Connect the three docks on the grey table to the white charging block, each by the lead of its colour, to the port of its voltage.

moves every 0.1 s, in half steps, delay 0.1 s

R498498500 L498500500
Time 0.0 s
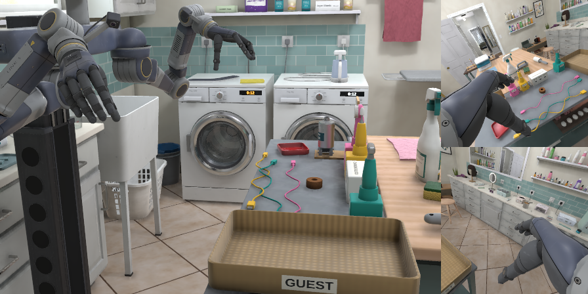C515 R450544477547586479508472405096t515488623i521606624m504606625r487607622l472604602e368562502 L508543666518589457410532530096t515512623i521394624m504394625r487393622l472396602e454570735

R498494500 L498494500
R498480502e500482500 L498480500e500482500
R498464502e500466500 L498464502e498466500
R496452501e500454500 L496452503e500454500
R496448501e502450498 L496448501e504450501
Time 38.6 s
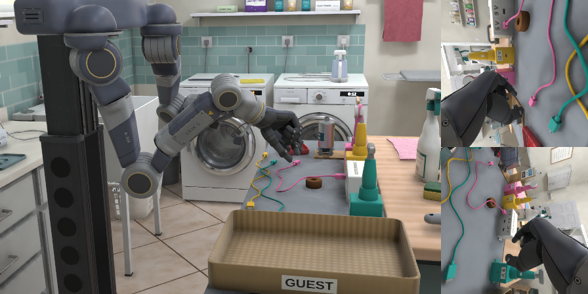C515 R540587555551583476556489582016t515525624i515569625m506543574r490540566l478539560e449599555 L556612651546570554424500565015t515474624i515432625m506456575r490460566l479461559e457585693

R438480422501526510500
R438482420501526510500
R438482420501526510500e514496501
R438484422503526510500
R438484422503526510500
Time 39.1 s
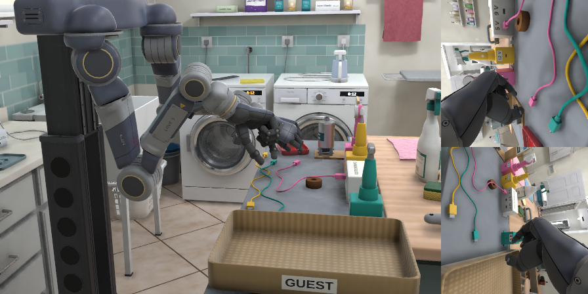C515 R523582533537587467575493566016t515525624i515569625m506543574r490540566l478539560e448600553 L556612651546570554424500565015t515474624i515432625m506456575r490460566l479461559e457585693

R440486424501526510500
R451488439501522508500
R463492454501516506500
R472492461501512506500e515498468
R476492464500510504500e494506440
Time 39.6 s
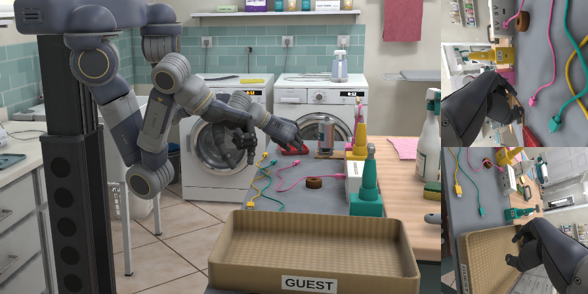C515 R508579516524590462587498549016t515525624i515569625m506543574r490540566l478539560e455598550 L556612651546570554424500565015t515474624i515432625m506456575r490460566l479461559e457585693

R479494470500510504500e475510428
R482500482e472508447
Re484504478
R496500500500500500500
hold
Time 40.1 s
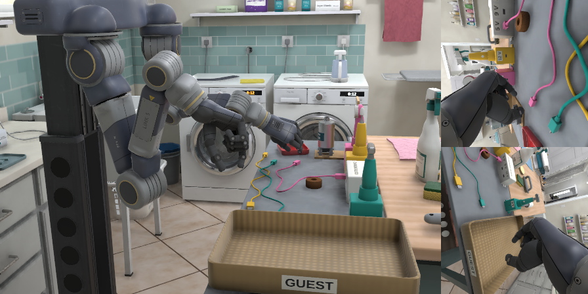C515 R503578509518590461590500543016t515525624i515569625m506543574r490540566l478539560e451599537 L556612651546570554424500565015t515474624i515432625m506456575r490460566l479461559e457585693

hold
hold
L503502506e505492508
L507510511e510484517
L510526515e510482521
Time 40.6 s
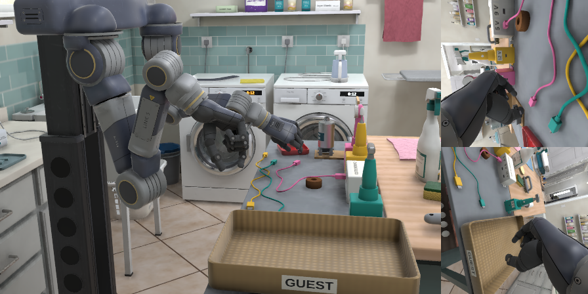C515 R503578509518590461590500543016t515525624i515569625m506543574r490540566l478539560e451599537 L556613652546570554424500565015t515474624i515432625m506456575r490460566l479461559e457585694

L509538513e503488514
L505536510e501494506
L500528504e501496506
L498522500e505494508
R498498498 L498516500e507494507
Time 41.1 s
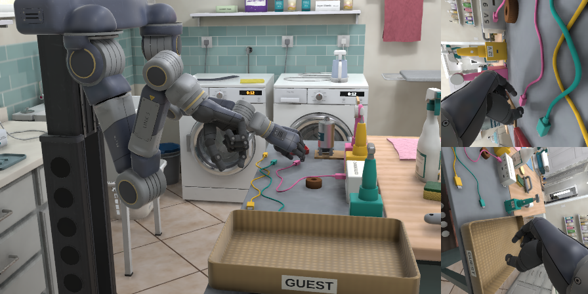C515 R503578510518590461590500543016t515525624i515569625m506543574r490540566l478539560e451599537 L558621655546570554424500565015t515474624i515432625m506456575r490460566l479461559e458582697

L498508500e505496506
hold
hold
Lt500495500i500503500
hold
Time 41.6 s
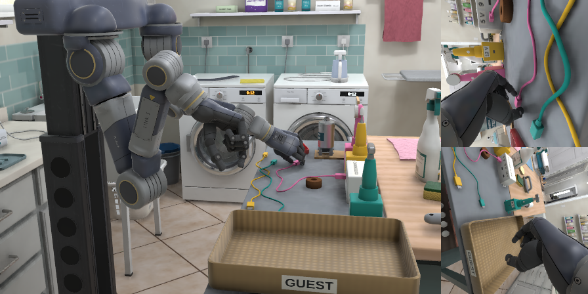C515 R503578509518590461590500543016t515525624i515569625m506543574r490540566l478539560e451599537 L558623655546570554424500565015t515474624i515432625m506456575r490460566l479461559e459581698

Lt500495500i500504500
Lt500496500i500504500
Lt500496500
Lt500496500i500504500
Lt500496500i500504500
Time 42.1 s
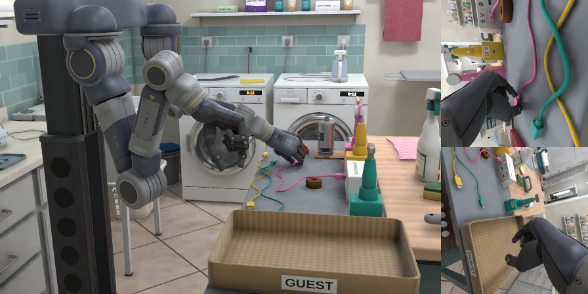C515 R503578509518590461590500543016t515525624i515569625m506543574r490540566l478539560e451599537 L558623655546570554424500565005t515467624i515438625m506456575r490460566l479461559e459581698

Lt500496500i500504500
Lt501496499i501504499m500500499
Lt502487495i502513495m500500497r500499498l500500498
Lt503478491i504521491r500500497
Lt502480492i503519492m500500497r500500497l500500497
Lt501489496i502510496m500500497r500500497
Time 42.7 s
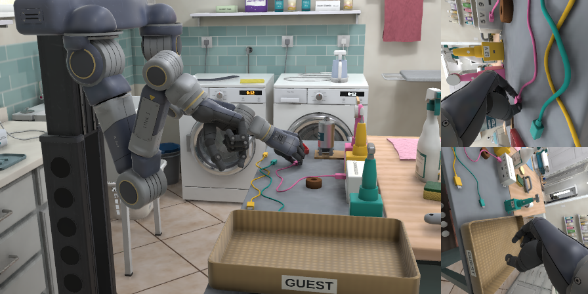C515 R503578509518590461590500543016t515525624i515569625m506543574r490540566l478539560e451599537 L558623655546570554424500565001t515464624i516441625m507456572r490460564l479461558e459581698

Lm500500497r500500497l501499498
Lm500500497r500500497l501499498
Lm500500497r500500497l500499498
L498494500500504498500m500500497l500500498
L500484500500508498500m500500497r500499497l500500498
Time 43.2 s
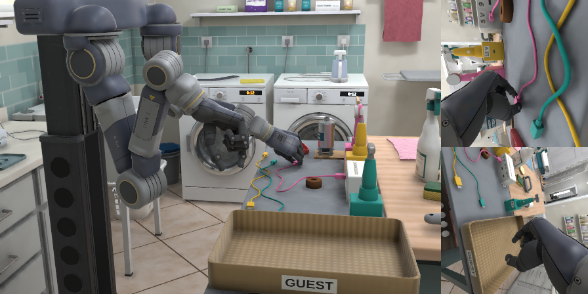C515 R503578509518590461590500543016t515525624i515569625m506543574r490540566l478539560e451599537 L558623655546570554424500565001t515465624i516440625m507456568r490460560l479460554e459581698

L500474500500514500500
L500466500500522500500m500500497l500499498
L502464500500530500500
L502464500500534500500m500499498r499499499
L506466499500536500500
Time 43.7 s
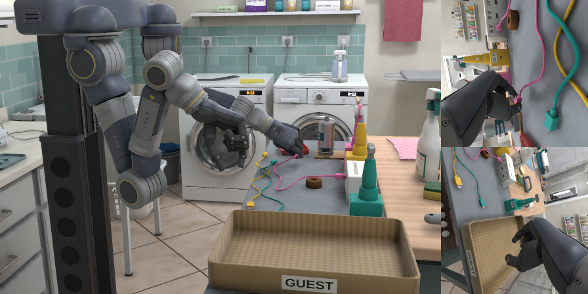C515 R503578509518590461590500543016t515525624i515569625m506543574r490540566l478539560e451599537 L559617654555570546436500577001t515464624i516440625m507456563r491459557l479459551e461570707

L510468497500538500500
L512472497500536498500t502489497r500498499l500499500
L516474494500536498500
L519476494500536500500
L523478494500536500500
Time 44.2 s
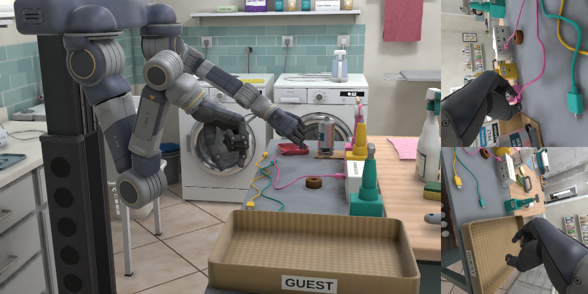C515 R504578510518590461590500543016t515525624i515569625m506543574r490540566l478539560e451599537 L563609653568569524466500594002t515465624i516440625m507455563r490457556l478458551e471542717

L525482491500536500500
L527484491500536498500
L527488491500538498500
L527494491500538500500
L529496493500534500500
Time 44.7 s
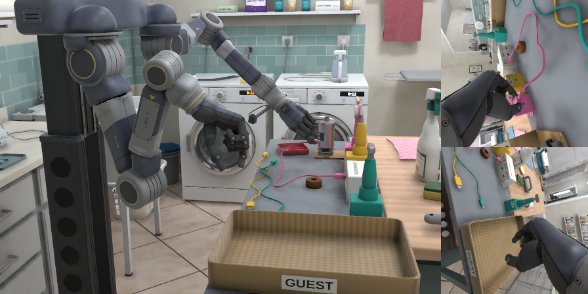C515 R504578509518590461590500543016t515525624i515569625m506543574r490540566l478539560e451599537 L571604650573569500500500600002t515465624i516440625m507455563r490457556l478458551e488517712

L527498493498532500500
L521502494500526500500e534508478
L517504494500518500500e521516488
L510502495500510500500
hold
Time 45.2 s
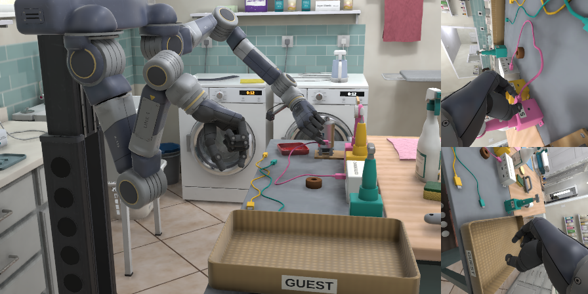C515 R504578510518590461590500543016t515525624i515569625m506543574r490540566l478539560e451599537 L578605648570569480527500596002t515465624i516440625m507455563r490457556l478458551e500516704

hold
hold
L500512498500498500500e498518504
L504526498502496500500e502534504
L512538497502494502500e510538497
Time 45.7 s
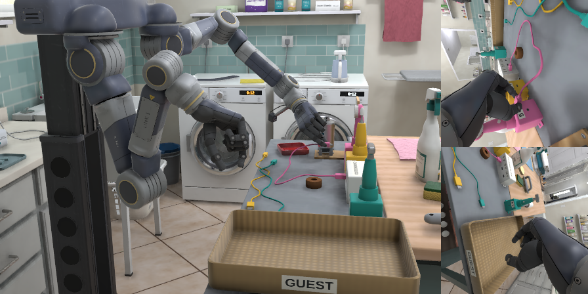C515 R503578509518590461590500543016t515525624i515569625m506543574r490540566l478539560e451599537 L579607648569569480528500596002t515465624i516440625m507455563r490457556l478458551e500518704

L519544494502492504500
L523534494
L521520494e515530490
L517508494e509522491
L514500495e511514491
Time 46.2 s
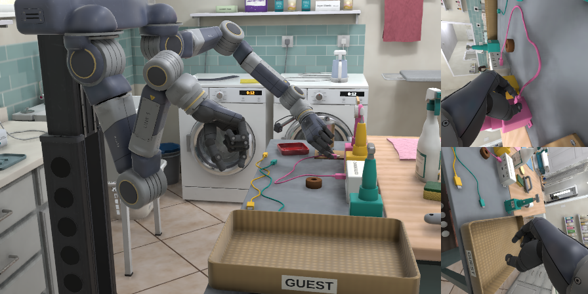C515 R504578509518590461590500543016t515525624i515569625m506543574r490540566l478539560e451599537 L585616647569571484524499597002t515465624i516440625m507455563r490457556l478458551e504527702

L508496497
hold
hold
L500498500500498498500
L502498500
L504498498
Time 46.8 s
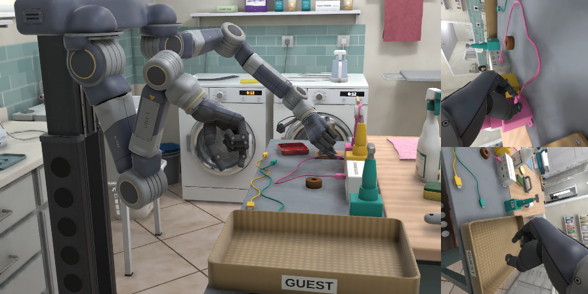C515 R504578510518590461590500543016t515525624i515569625m506543574r490540566l478539560e451599537 L587616646569570484523499597002t515465624i516440625m507455563r490457556l478458551e505529701

L508498497
L508498499
L508498499
L510498501
L512498501t502486495i501513496
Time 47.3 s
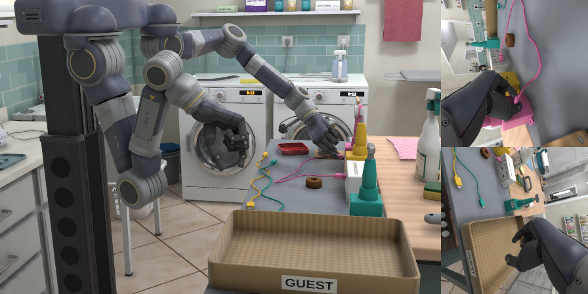C515 R503578510518590461590500543016t515525624i515569625m506543574r490540566l478539560e451599537 L589616646569570484523499597002t516465624i516440625m507455563r490457556l478458551e506529700

Lt503483494i502515495
Lt503481492i503518493
Lt503479491i504521491
Lt503477490i504524490
Lt503476489i503526488
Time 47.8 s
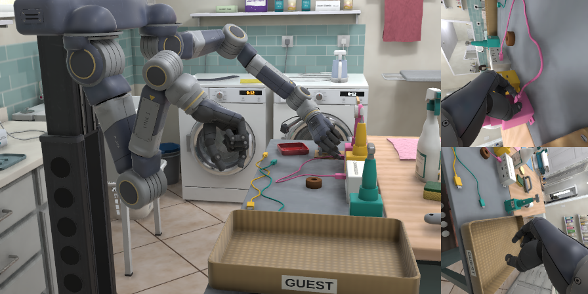C515 R503578509518590461590500543016t515525624i515569625m506543574r490540566l478539560e451599537 L591616646569570484523499597001t516463623i518440625m507455563r490457556l478458551e507530699

L502498502
L509498505i505525489
L515496505
L521496506
L527496507
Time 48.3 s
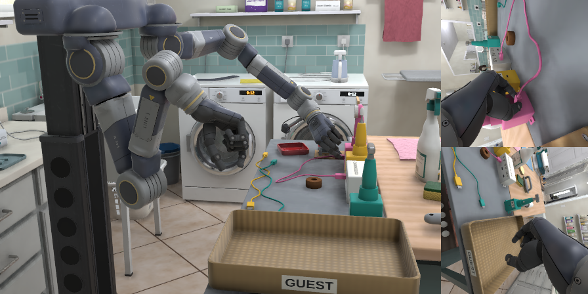C515 R503578509518590461590500543016t515525624i515569625m506543574r490540566l478539560e451599537 L591616646569570483524500597000t517463623i516440625m507455562r490457556l478458551e508530698

L531496507t501477490e507516491
L533496509e505516493
Le507510493
hold
L529498509
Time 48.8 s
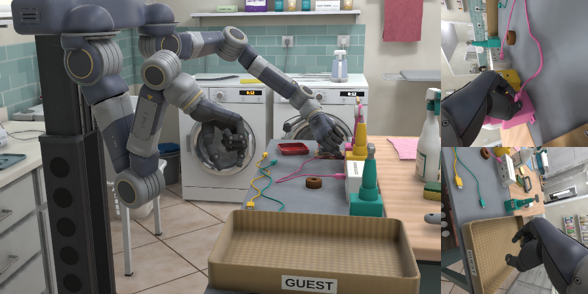C515 R503578510519590461590500543016t515525624i515569625m506543574r490540566l478539560e451599537 L592616646568571482525500597000t519461623i515439625m507455562r490457556l478458551e509532697

hold
L527498507
L519498506
L508498503
L500498502
L496498500
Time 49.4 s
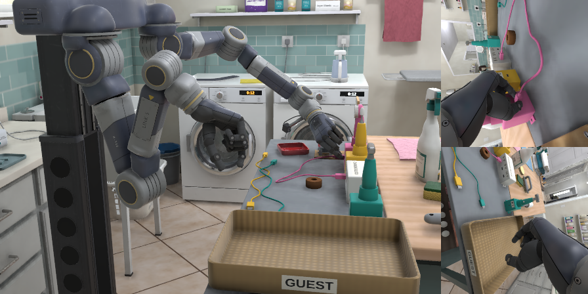C515 R503578509518590461590500543016t515525624i515569625m506543574r490540566l478539560e451599537 L592616646569571483524500597000t518462623i515439625m507455562r490457556l478458551e508532698

L498498500
L498498500
hold
Lt502476490
Lt501484494i503518494
Lt500496499i501504499
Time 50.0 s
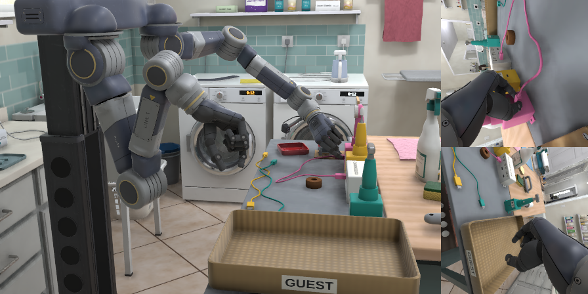C515 R504578509518590461590500543016t515525624i515569625m506543574r490540566l478539560e451599537 L591616646570570484523499597000t518462623i515439625m507455562r490457556l478458551e507531700

Lt500501500i500499500
Lt500502500i500498500
Lt500504500i500498500
Lt500507500i500496500m500500501r500501501l500500501
Lt499508501i500494500m500501505r500502504l501502503
Lt498507501i499496500m500501506r500501503l501503504
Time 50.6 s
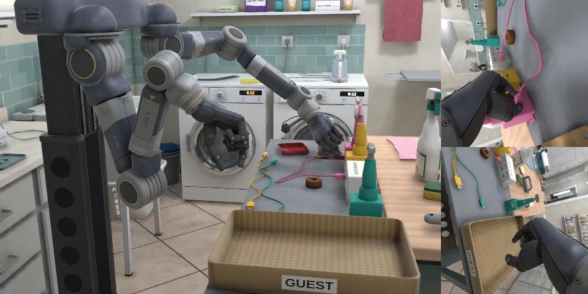C515 R504578510518590461590500543016t515525624i515569625m506543574r490540566l478539560e451599537 L591616646570570484523499597007t517467623i515435626m507455563r490457556l478458551e506531700

Li500499500m500500506r500502506l500501504
Li500501500m499500506r500501504l500501503
Lt499501500m500500502r500500504
Lm500500502r500500502l500500502
L496494498m500500502r500500502l501500502
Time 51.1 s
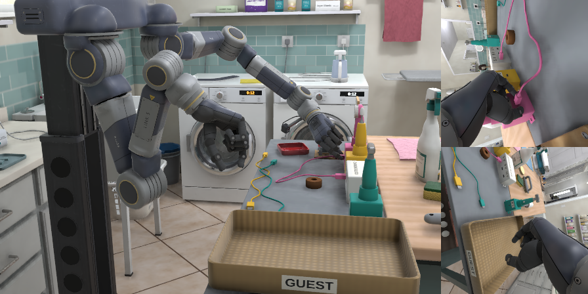C515 R503578510518590461590500543016t515525624i515569625m506543574r490540566l478539560e451599537 L591616646570570484523499597015t516474624i515431626m506456571r490459563l478461557e506531700

L492484501t500501500r500500502
L484470502500498500500m500500502r500500502l501500502
L468452503500494500500l500500501
L456444506500486500500
L452452505500476500500
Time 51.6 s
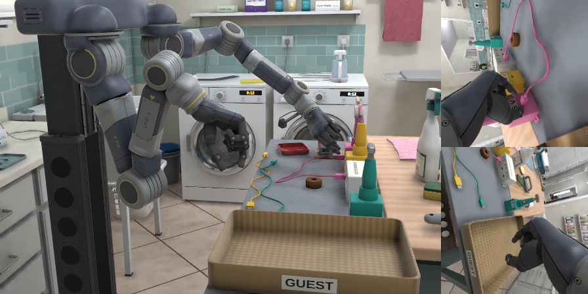C515 R504578510518590461590500543016t515525624i515569625m506543574r490540566l478539560e451599537 L588610647570570486521499598015t515475624i515431626m507456574r490459566l479461559e503525703

L452466503500468500500
L452474501500464498500
L452480501500464498500
L450484503500464500500
L448486503500464500500
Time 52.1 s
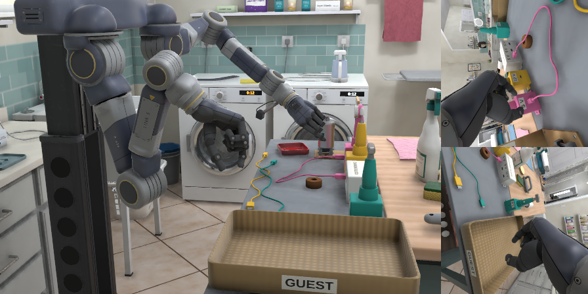C515 R503578509518590461590500543016t515525624i515569625m506543574r490540566l478539560e451599537 L575601649571570506492499600016t515475624i515431626m507456574r490459566l479461559e489518711

L446492504500464500500
L448496503500464500500
L448498505500466500500
L448500505502466500500
L450506503502464500500
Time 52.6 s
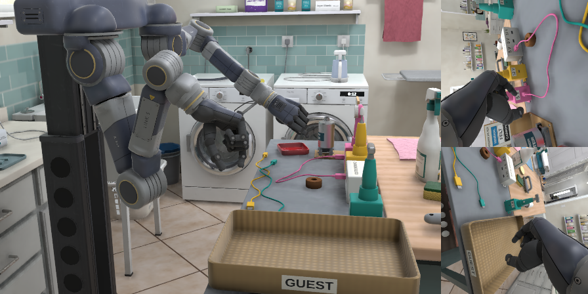C515 R503578510518590461590500543016t515525624i515569625m506543574r490540566l478539560e451599537 L561599651565570529459500591016t515475624i515431626m507456574r490459566l479461559e477527717

L450510503500462500500
L450512505500464500500
L452516505502464500500
L456522504502464500500
L460528504502464500500
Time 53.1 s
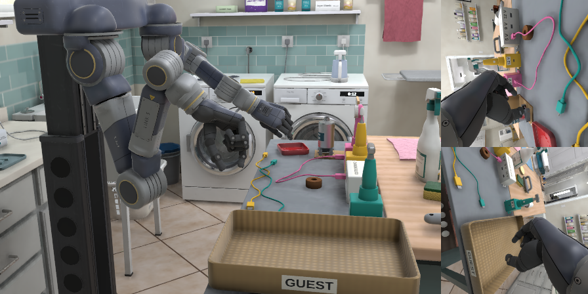C515 R503578509518590461590500543016t515525624i515569625m506543574r490540566l478539560e451599537 L547602653551570550431500572016t515475624i515431626m507456574r490459566l479461559e471547716

L466532503502466500500
L474534503500472500500
L482532502500484500500
L488524501
L494512501
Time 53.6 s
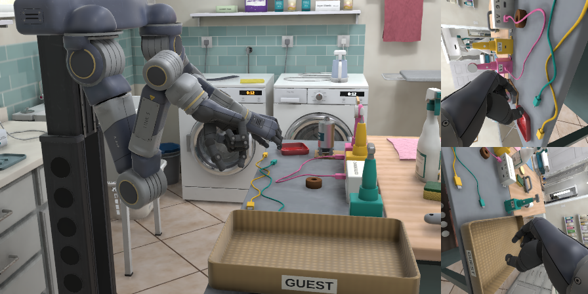C515 R504578509518590461590500543016t515525624i515569625m506543574r490540566l478539560e451599537 L539610654537570562414500551016t515475624i515431626m507456574r490459566l479461559e471563709

hold
hold
hold
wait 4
L503504506
L505512514
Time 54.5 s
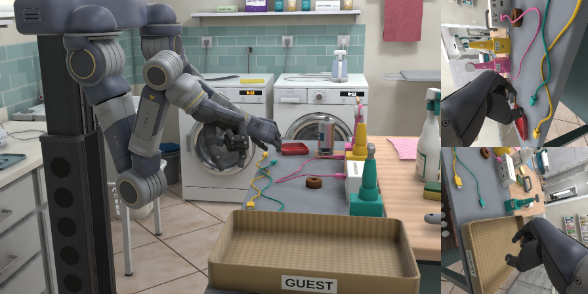C515 R503578509518590461590500543016t515525624i515569625m506543574r490540566l478539560e451599537 L538612654536570562414500551016t515475624i515431626m507456574r490459566l479461559e470564709

L504526516
L503538512
L503538506500500498500
L500530502
L498520502
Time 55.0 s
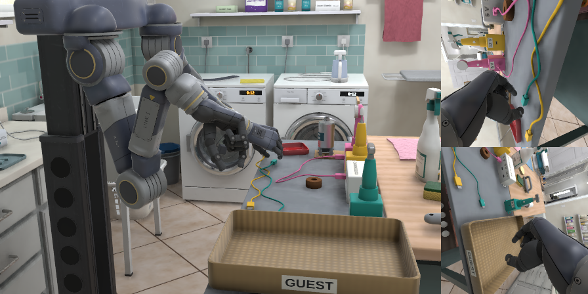C515 R503578510518590461590500543016t515525624i515569625m506543574r490540566l478539560e451599537 L540620658537569562414500551016t515475624i515431626m507456574r490459566l479461559e469564709

L498514500
L498508500
hold
hold
Lt500495500i500505500
hold
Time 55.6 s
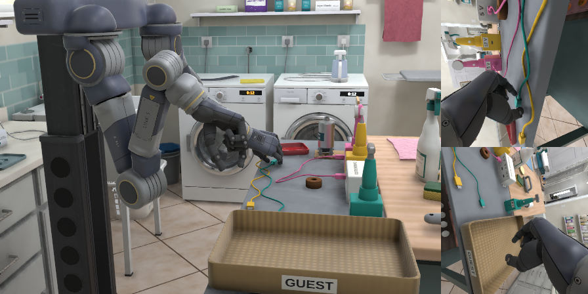C515 R503578509518590461590500543016t515525624i515569625m506543574r490540566l478539560e451599537 L540623658537569562414500551016t515475624i515431626m507456574r490459566l479461559e468565709

Lt500495500i500506500
Lt500496500i500506500
Lt500496500i500506500
Lt500496500i501506500
Lt500495500i501507500
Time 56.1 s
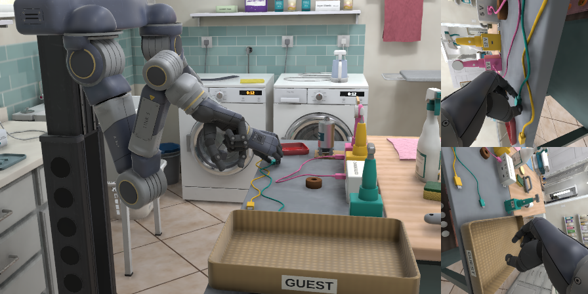C515 R503578509518590461590500543016t515525624i515569625m506543574r490540566l478539560e451599537 L540623658537569562414500551005t515468624i515439626m507456574r490459566l479461559e468565709

Lt500495499i501507498
Lt502485495i503517493m500500498r500500498l500500498
Lt503480492i504521490m500500497r500500497l501500497
Lt501487495i502513495m500500497
Lt502487496m500500497r500500497l501499497
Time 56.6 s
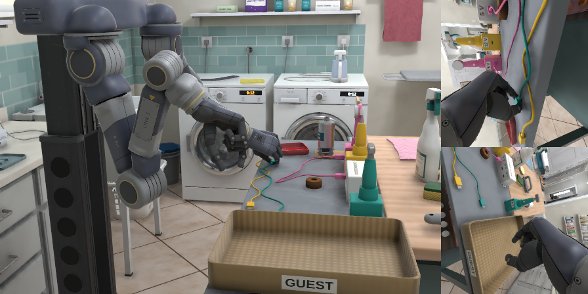C515 R503578509518590461590500543016t515525624i515569625m506543574r490540566l478539560e451599537 L540623658537569562414500551002t515466624i516443626m507456572r490459564l479461558e468565709

Li502512496m500500497r500500497
Lt502487496m500500497l500500498
L498492498m500500497r500500497l500500498
L498480496
L499456492500502500500m500500497r500499497l500499498
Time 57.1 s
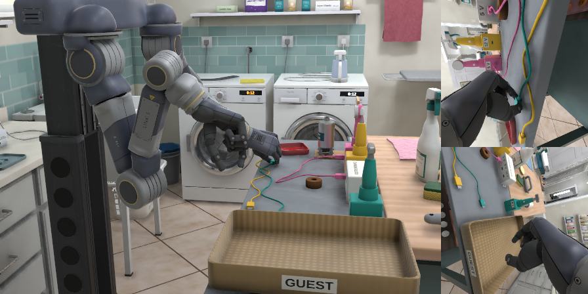C515 R503578509518590461590500543016t515525624i515569625m506543574r490540566l478539560e451599537 L540623658537569562414500551002t515467624i516442626m507456568r490460560l479460554e468565709

L499432486500504500500
L499414474500512500500m500500497r499499498l500499498
L500406460500520500500
L501410448500526500500e543462506
L501418434500528500500m500499499r500499499l500499500e558468496
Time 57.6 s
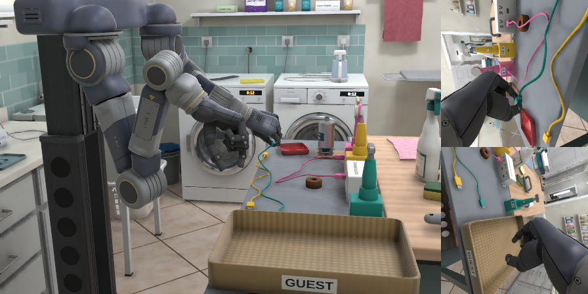C515 R503578509518590461590500543016t515525624i515569625m506543574r490540566l478539560e451599537 L541604652542570558419500558002t515467624i516442626m507456564r490458557l478459551e472559711

L502428423500528500500e569482483
L503438415500530498500r500499499e575488470
L503446409500530498500
L504454405500528500500
L506464403500528500500
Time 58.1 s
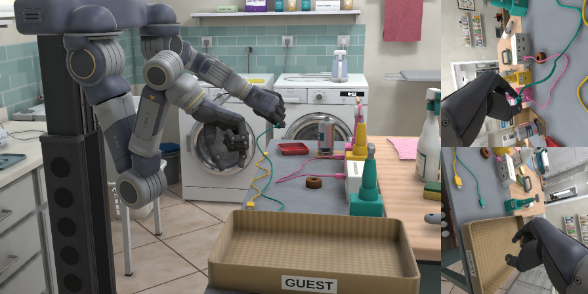C515 R504578509518590461590500543016t515525624i515569625m506543574r490540566l478539560e451599537 L542585630557570544438501579003t515467624i516442626m507455563r490457556l478458551e491554706

L506470399500530498500e578486438
L506476399500530498500t502486495i502513495
L506482399500528498500t502487496i502512496
L508488397500528500500t502486495i502514495
L508494397500530500500t502483494i503516493
